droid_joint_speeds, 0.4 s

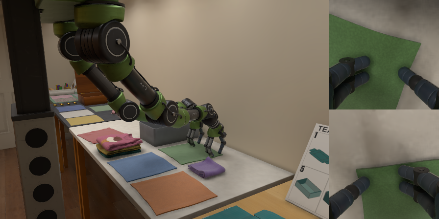R joints -25 41 45 -21 -50 -146, 709 32 19, 0 0 -100, -100 2 0, 37, tips 0 -27 145, 12 26 147, -12 26 146. L joints -4 31 62 -16 -56 -161, 713 215 19, -1 7 -100, 98 21 0, 36, tips 0 27 146, 12 -26 146, -12 -26 146. Torso joints 624. Base. Camera -153 -1022 538, 47 86 -21, 88 -48 -3

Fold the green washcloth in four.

[0.00, -0.01, 0.01, 0.00, 0.00, 0.00, 0.78, 0.000, 0.021, -0.005, 0.000, -0.015, -0.004, 0.000, -0.016, -0.004, 0.00, 0.00, 0.00, 0.00, 0.00, 0.00, 0.77, 0.000, -0.019, -0.007, 0.000, 0.015, -0.003, 0.000, 0.013, -0.004, -0.001, 0.000, 0.000, 0.000]
